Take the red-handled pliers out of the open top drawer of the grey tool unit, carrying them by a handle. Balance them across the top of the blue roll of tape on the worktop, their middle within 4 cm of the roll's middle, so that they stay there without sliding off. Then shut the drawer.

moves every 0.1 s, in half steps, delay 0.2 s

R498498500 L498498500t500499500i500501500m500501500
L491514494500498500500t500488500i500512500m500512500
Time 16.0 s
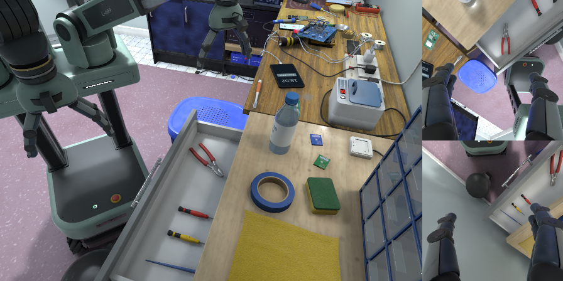C546 R427598348500600500589500546126t500425646i512574647m488574647e409546363 L507596425500600500411500454126t500575645i512426647m488426647e486545434

L481536487500496500500
L468566478500494500500t500489500i500511500m500511500
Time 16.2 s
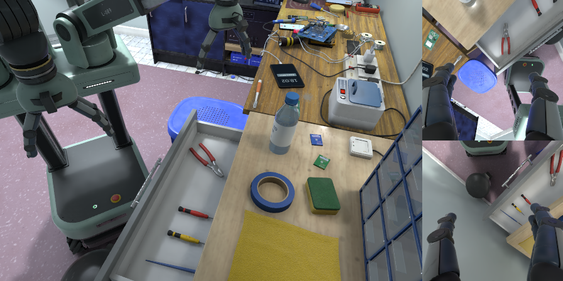C546 R427598348500600500589500546126t500425646i512574647m488574647e409546363 L507596425500600500411500454126t500574646i512427647m488427647e486545434

L459586473500492500500t500492499i500511499m500511499
L454600470500490500500t500494500i500511500m500511500
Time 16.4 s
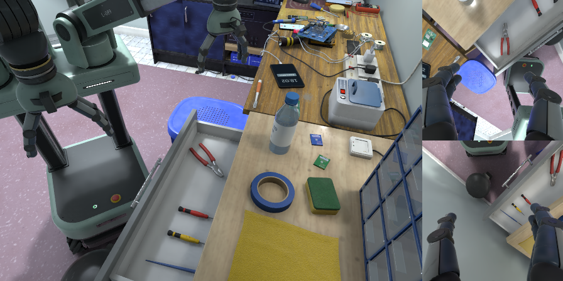C546 R427598348500600500589500546126t500425646i512574647m488574647e409546363 L506599424500600500411500453113t500566646i512435647m488435647e485548434

L452606468500488500500t500494500i500511500m500511500
L456610471500488500500t500494500i500511500m500511500
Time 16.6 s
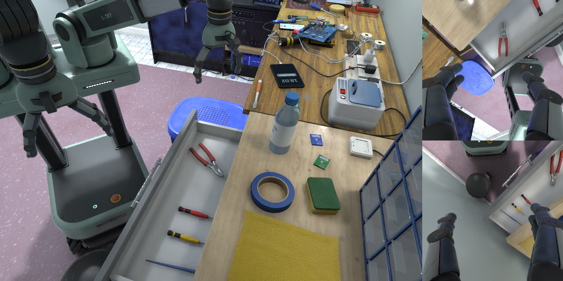C546 R427598348500600500589500546126t500425646i512574647m488574647e409546363 L502608421500600500413500451100t500560646i512442647m488442647e482554432

L460614471498488500500t500493500i500505500m500505500
L465616477498490500500t500492500i500505500m500505500
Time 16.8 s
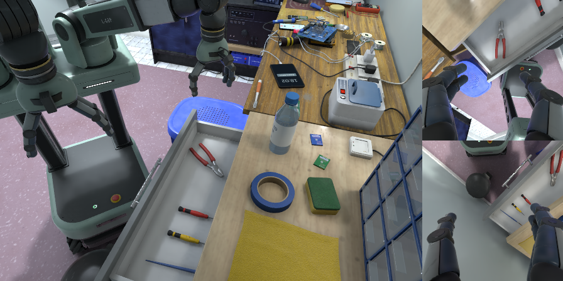C546 R427598348500600500589500546126t500425646i512574647m488574647e409546363 L499615419500600500414500449093t500558646i512447647m488447647e478562430

L472618481i500501500m500501500
L479620486500496500500i500507500m500507500
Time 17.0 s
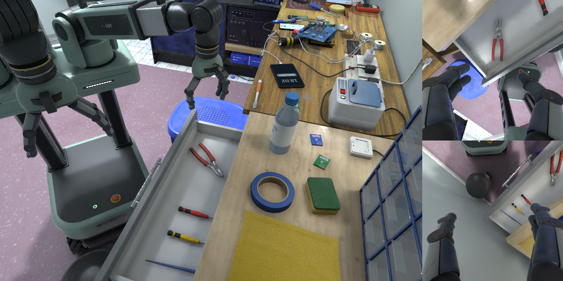C546 R427598348500600500589500546126t500425646i512574647m488574647e409546363 L495628416500600500417500445083t500553646i512453647m488453647e474570429

L484622490i500501500m500501500
L489622493i500502500m500502500
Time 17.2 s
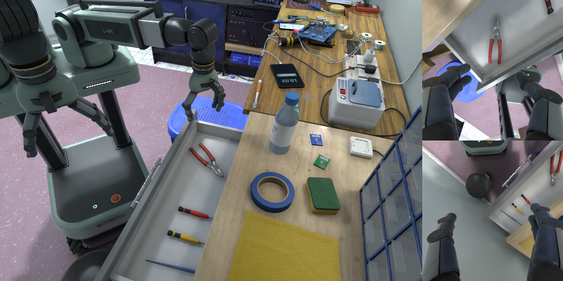C546 R427598348500600500589500546126t500425646i512574647m488574647e409546363 L492639414500600500418500443078t500549646i512454647m488454647e472578428

L495622497t500489500i500507500m500507500
L498614500t500498500i500499500m500499500
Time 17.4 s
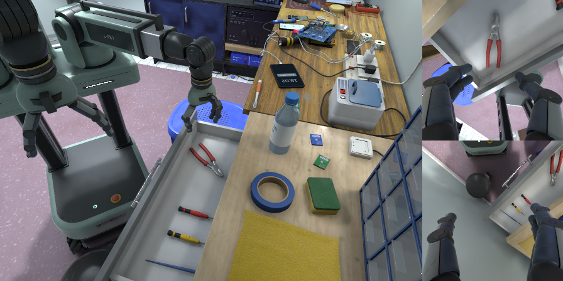C546 R427598348500600500589500546126t500425646i512574647m488574647e409546363 L491650414499600500418500443074t500548646i512457647m488457647e470587427

L498600500
L498582500i500495500m500495500
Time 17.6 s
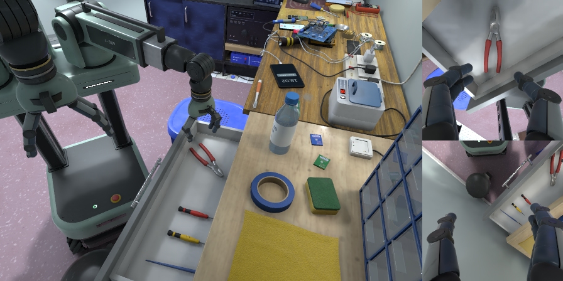C546 R427598348500600500589500546126t500425646i512574647m488574647e409546363 L491660413499600500418500443068t500544646i512459647m488459647e470596427

L498562500
L500540500
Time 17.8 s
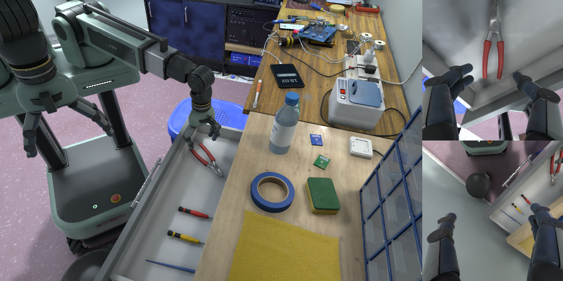C546 R427598348500600500589500546126t500425646i512574647m488574647e409546363 L491669413499600500418500443071t500545646i512457647m488457647e470603427

L500520500
hold
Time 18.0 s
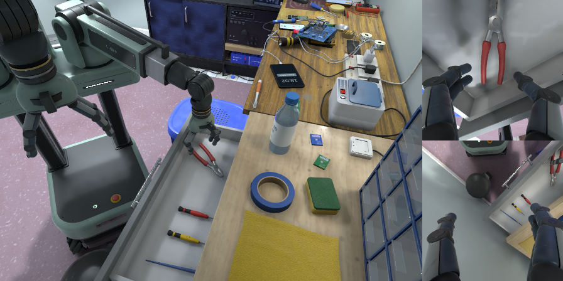C546 R427598348500600500589500546126t500425646i512574647m488574647e409546363 L490675413499600500418500443073t500546646i512455647m488455647e470608427

hold
hold
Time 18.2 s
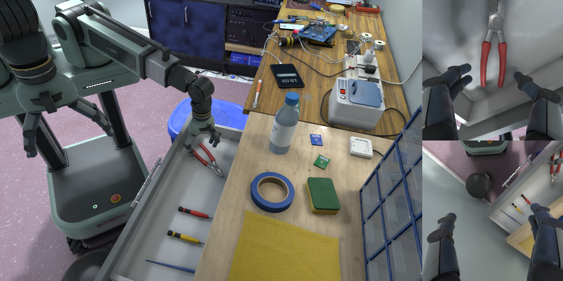C546 R427598348500600500589500546126t500425646i512574647m488574647e409546363 L491676413500600500418500443074t500546646i512455647m488455647e470610427

hold
hold
L498496500
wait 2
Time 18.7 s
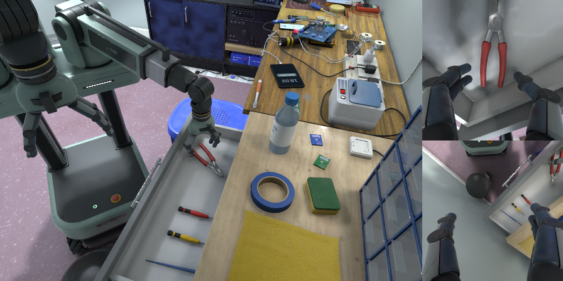C546 R427598348500600500589500546126t500425646i512574647m488574647e409546363 L491676413500600500418500443074t500546646i512455647m488455647e470610427

hold
hold
L500502500
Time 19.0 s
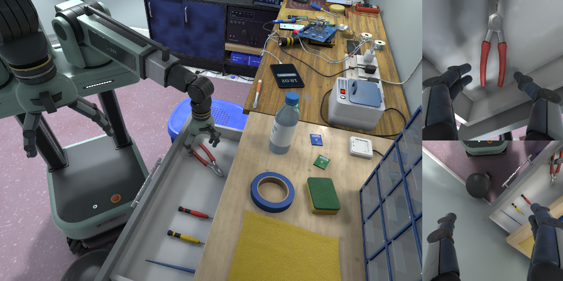C546 R427598348500600500589500546126t500425646i512574647m488574647e409546363 L490676413500600500418500443074t500546646i512455647m488455647e470610427

L500508500
L498512500
L498512500500502498500
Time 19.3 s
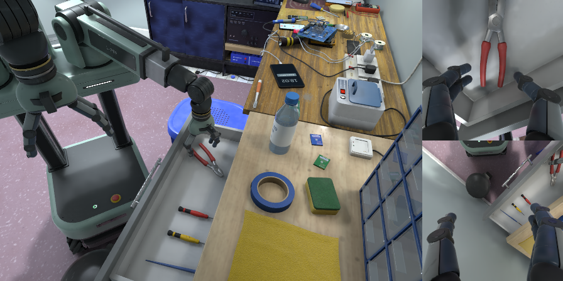C546 R427598348500600500589500546126t500425646i512574647m488574647e409546363 L490676413500600500418500443074t500546646i512455647m488455647e470610427

L498512500
L500510500
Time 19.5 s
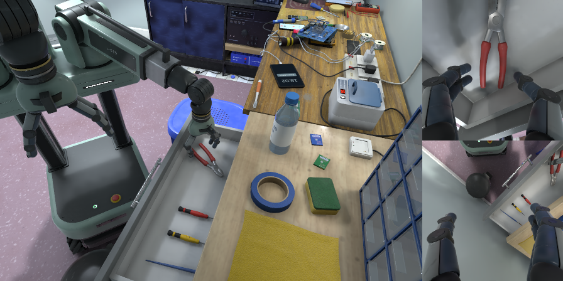C546 R427598348500600500589500546126t500425646i512574647m488574647e409546363 L490678413500600500418500443074t500546646i512455647m488455647e470611427

L500512500
L500512500
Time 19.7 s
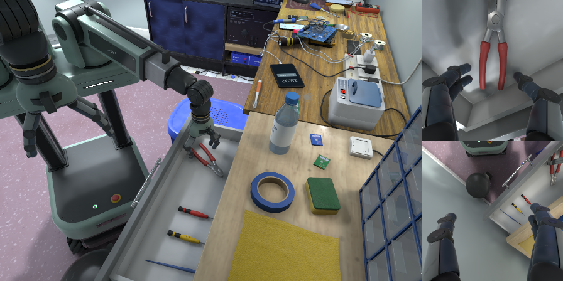C546 R427598348500600500589500546126t500425646i512574647m488574647e409546363 L490679413500600500418500443074t500546646i512455647m488455647e470612427

L500512500
L498512500
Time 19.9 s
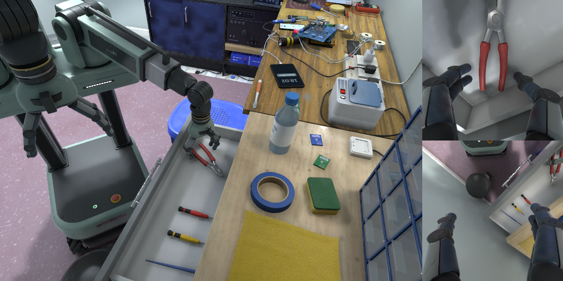C546 R427598348500600500589500546126t500425646i512574647m488574647e409546363 L490680413500600500418501443074t500546646i512455647m488455647e470613427

L498512500
L498512500
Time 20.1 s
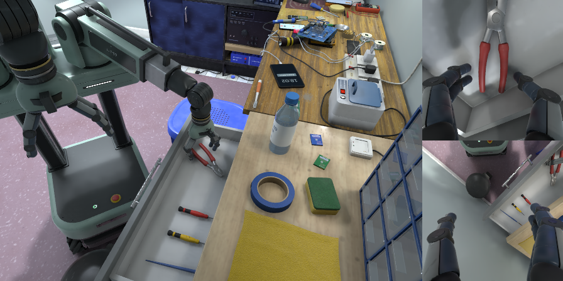C546 R427598348500600500589500546126t500425646i512574647m488574647e409546363 L491681413500600500418501443074t500546646i512455647m488455647e470614427

L500510500
L500498500
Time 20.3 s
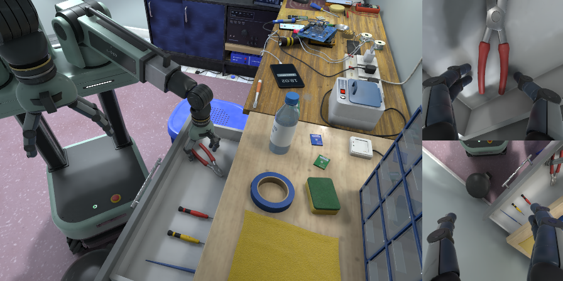C546 R427598348500600500589500546126t500425646i512574647m488574647e409546363 L490683413500600500418501443074t500546646i512455647m488455647e470615427

hold
hold
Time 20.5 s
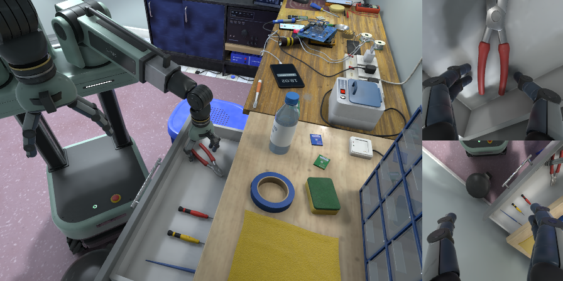C546 R427598348500600500589500546126t500425646i512574647m488574647e409546363 L490683413501600500418501443074t500546646i512455647m488455647e470616426

hold
hold
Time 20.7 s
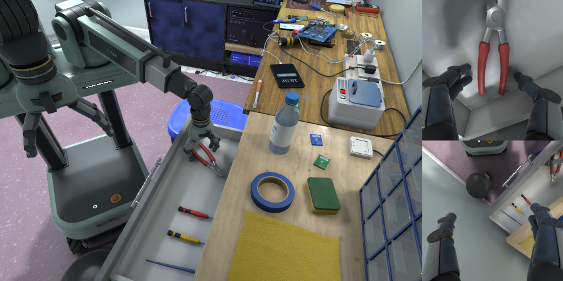C546 R427598348500600500589500546126t500425646i512574647m488574647e409546363 L490683413501600500418501443074t500546646i512455647m488455647e470616427

hold
Lt500497500i500504500m500504500
Lt500495500i500505500m500505500
hold
Lt500495500i500505500m500505500
Lt500495500i500505500m500505500
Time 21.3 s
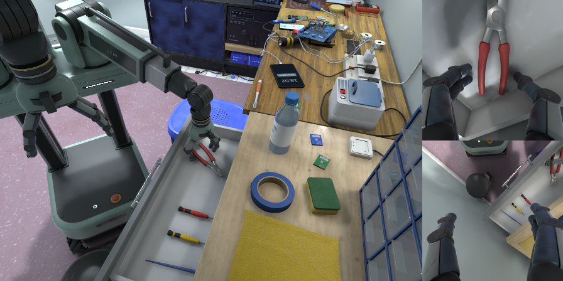C546 R427598348500600500589500546126t500425646i512574647m488574647e409546363 L490683413501600500418501443070t500544646i512457647m488457647e470615427

Lt500495500i500505500m500505500
Lt500495500i500505500m500505500
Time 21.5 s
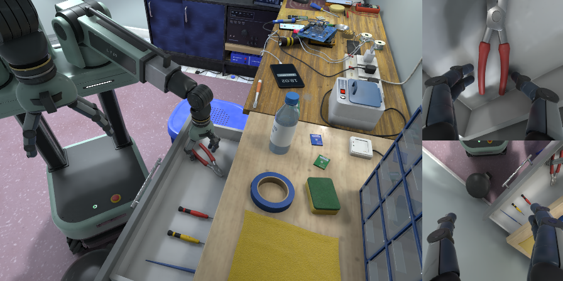C546 R427598348500600500589500546126t500425646i512574647m488574647e409546363 L490683413501600500418501443063t500541646i512460647m488460647e470615427

Lt500495500i500505500m500505500
Lt500495500i500505500m500505500
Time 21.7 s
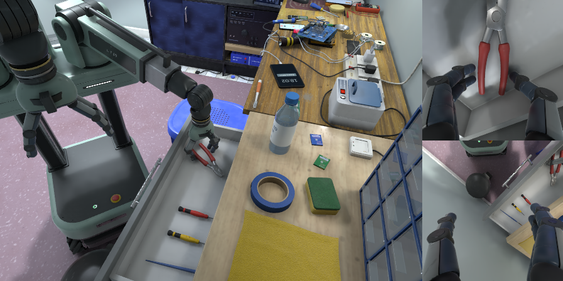C546 R427598348500600500589500546126t500425646i512574647m488574647e409546363 L490683413501600500418501443058t500538646i512463647m488463647e470615427

Lt500495500i500505500m500505500
Lt500499500i500505500m500501500
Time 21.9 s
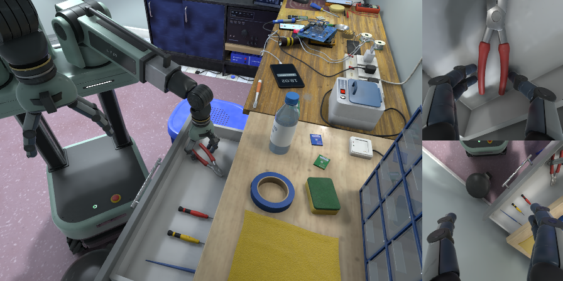C546 R427598348500600500589500546126t500425646i512574647m488574647e409546363 L490683413500600500418500443053t500536646i512466647m488465647e470615427

Lt500492498i500506499m500506499
Lt500481495i500513497m500514497
Lt500471490i500520494m500521494
Li500521495m500521495
Lt500472490i500522494m500522494
Lt500472491
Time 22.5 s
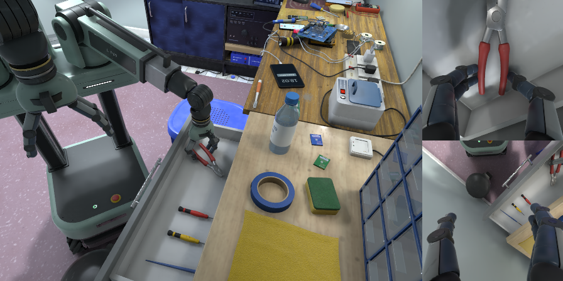C546 R427598348500600500589500546126t500425646i512574647m488574647e409546363 L490683413501600500418501443047t500533645i512468646m488468646e470615427

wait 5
L502478499
L504456499500500502500
L505428497
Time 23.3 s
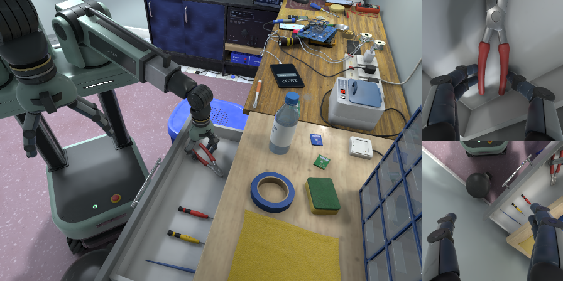C546 R427598348500600500589500546126t500425646i512574647m488574647e409546363 L490683413501600500418501443047t500532645i512468646m488468646e470615427

L505410497
L505394497
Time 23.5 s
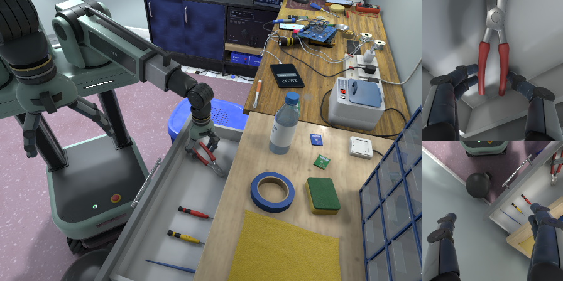C546 R427598348500600500589500546126t500425646i512574647m488574647e409546363 L491680413500600500418500443047t500532645i512468646m488468646e470613426

L504384499498498500500
L502376500
